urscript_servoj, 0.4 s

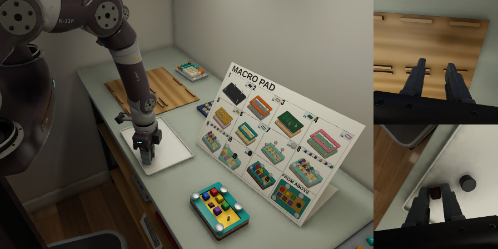R joints -30 48 42 78 1 12 59, 373 -5 18, -1 0 -100, 49 87 -1, 25. L joints 40 43 22 95 0 21 -31, 366 442 120, -1 -1 -100, -15 99 0, 36. Torso joints 867. Base. Camera 321 -674 683, 20 75 -63, 96 -27 -1
servoj([-0.5278, 0.8384, 0.7406, 1.3681, 0.0130, 0.2035, 1.0224]) # right
rq_move(187) # right
servoj([0.6911, 0.7468, 0.3760, 1.6511, 0.0003, 0.3739, -0.5431]) # left
rq_move(158) # left
set_torso([0.867])
set_base([0.000, 0.000, 0.0000])

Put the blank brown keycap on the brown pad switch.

servoj([-0.5279, 0.8413, 0.7401, 1.3656, 0.0099, 0.2036, 1.0165]) # right
rq_move(220) # right
set_base([0.000, 0.000, 0.0003])
